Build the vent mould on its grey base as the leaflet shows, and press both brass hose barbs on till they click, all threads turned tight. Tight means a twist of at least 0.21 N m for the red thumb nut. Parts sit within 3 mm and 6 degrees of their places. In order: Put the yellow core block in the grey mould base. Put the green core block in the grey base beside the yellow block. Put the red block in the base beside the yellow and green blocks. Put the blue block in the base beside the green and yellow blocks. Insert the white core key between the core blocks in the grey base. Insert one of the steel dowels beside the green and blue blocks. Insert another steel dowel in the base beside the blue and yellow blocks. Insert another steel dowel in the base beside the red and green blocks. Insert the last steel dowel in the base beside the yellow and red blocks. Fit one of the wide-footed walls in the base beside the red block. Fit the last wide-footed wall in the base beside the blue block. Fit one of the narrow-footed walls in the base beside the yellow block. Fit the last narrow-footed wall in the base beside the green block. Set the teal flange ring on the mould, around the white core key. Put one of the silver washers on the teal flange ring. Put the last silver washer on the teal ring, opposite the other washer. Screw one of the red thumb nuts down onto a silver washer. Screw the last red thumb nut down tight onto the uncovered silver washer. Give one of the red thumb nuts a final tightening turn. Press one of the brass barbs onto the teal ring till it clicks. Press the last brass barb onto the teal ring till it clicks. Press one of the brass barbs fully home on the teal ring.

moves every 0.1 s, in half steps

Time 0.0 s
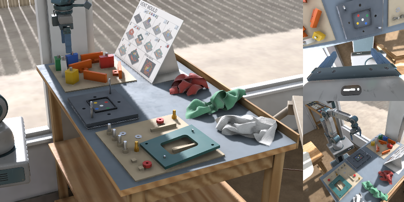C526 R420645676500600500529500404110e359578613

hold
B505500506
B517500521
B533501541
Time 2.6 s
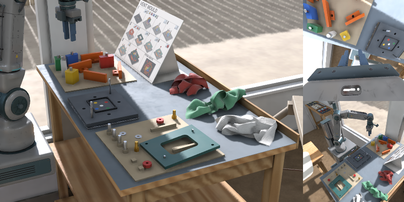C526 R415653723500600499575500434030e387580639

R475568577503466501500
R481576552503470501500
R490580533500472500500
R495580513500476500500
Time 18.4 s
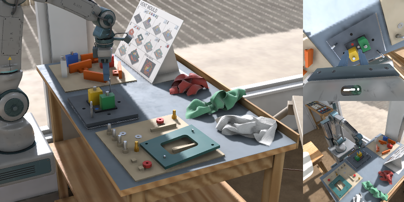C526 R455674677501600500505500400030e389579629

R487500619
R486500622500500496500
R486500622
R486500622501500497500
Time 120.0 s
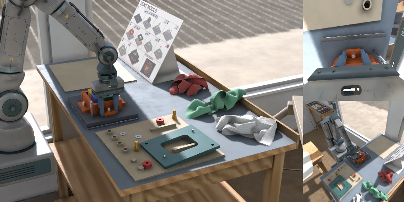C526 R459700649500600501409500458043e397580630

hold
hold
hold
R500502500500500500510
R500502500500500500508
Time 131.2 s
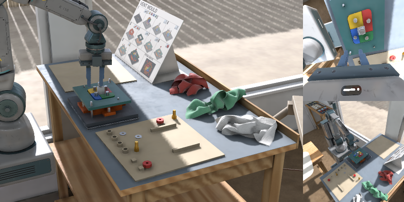C526 R449673649494600498597506524032e376578622

R572544411500526496500
R572546411500526496500
R572544411499526494500
R570544410499526494500
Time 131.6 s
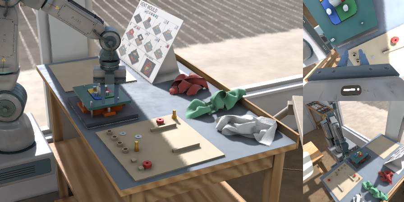C526 R463682631497600499600503506032e388578622

R564550417500524496500
R555558432500522496500
R541560454500518496500
R520552476500512496500
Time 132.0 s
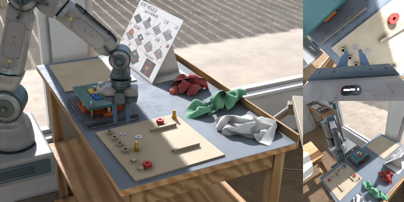C526 R473693619499600500600501492032e402581621

R507536490
R501518497499502498500
R500504500
hold
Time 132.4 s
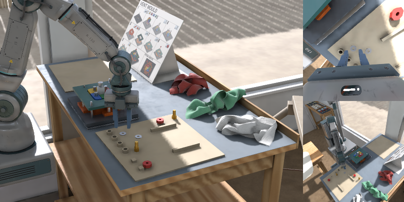C526 R473697618500600500600500490032e405582621

hold
R499518503e512504493
R500536504
R501540502
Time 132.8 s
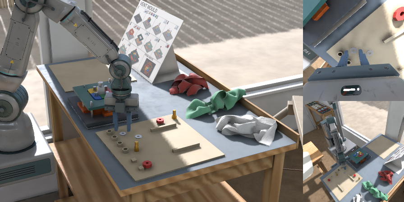C526 R473701618500600500600500490032e407583620

R501528502
R498516501
R500506500
hold
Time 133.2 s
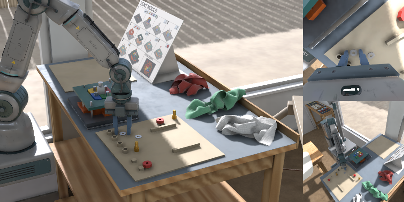C526 R473704619500600500600500491033e410584620

R500500500500500500468
hold
hold
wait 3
R500480500
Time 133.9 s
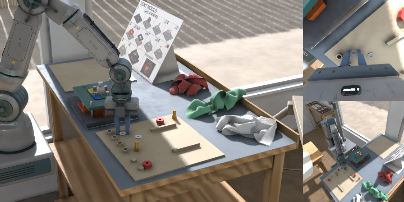C526 R473704619500600500600500490023e410584620

R500458500500502500500
R493430505500508500500
R484418514500514500500
R466416528500518500500
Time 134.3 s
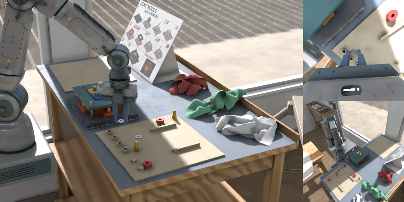C526 R471690620500600500599500484023e401581620

R448422540501520502500
R435436551501520502500
R427446556501520502500
R423452558500520500500
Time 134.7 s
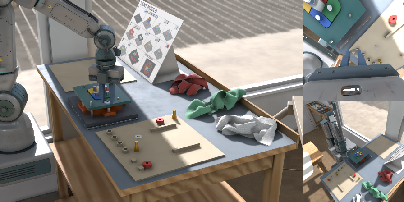C526 R458677630500600500596500470023e383578621

R425454557501520502500
R432466554501520502500
R442482547501516502500
R461506530500510500500
